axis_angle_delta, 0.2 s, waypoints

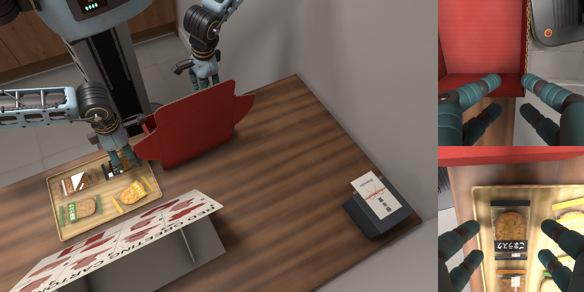R 373 -191 73, 0 0 -100, 97 -25 0, 62, tips 18 -40 131, 19 39 131, -19 38 131, -19 -39 131. L 374 108 123, 0 1 -100, -98 22 0, 19, tips 19 18 131, 19 -18 131, -19 -18 131, -19 18 131. Base. Camera 822 -257 774, -36 35 -87, 66 75 3

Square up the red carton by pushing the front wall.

right position: 0.0 0.0 0.0; gripper: 6.3; thumb: 0.0 0.0 0.0; index: 0.0 0.0 0.0; middle: 0.0 0.1 0.0; ring: 0.0 -0.1 0.0
left position: -2.5 -2.9 -2.7; rotation: -0.17 -0.13 -0.98 2.7; gripper: 1.9; thumb: 0.0 0.0 0.0; index: 0.0 0.0 0.0; middle: 0.0 0.0 0.0; ring: 0.0 0.0 0.0
base: 0.0 0.0 0.0
